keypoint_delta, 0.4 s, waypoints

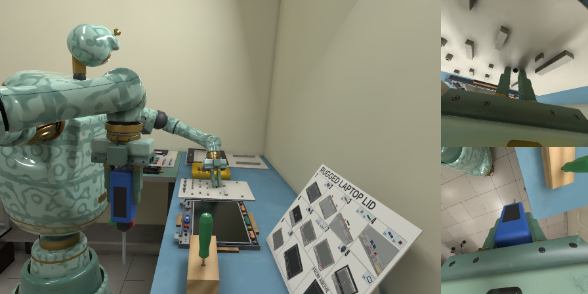R -180 241 570, 0 100 0, 100 0 -4, 42. L 15 466 1315, 17 83 -53, 95 0 31, 16. Base. Camera 488, 2 21 98, 100 -7 0

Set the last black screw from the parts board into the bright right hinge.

R500499500510500500490500501 L500488499493501500509501505 B500500500
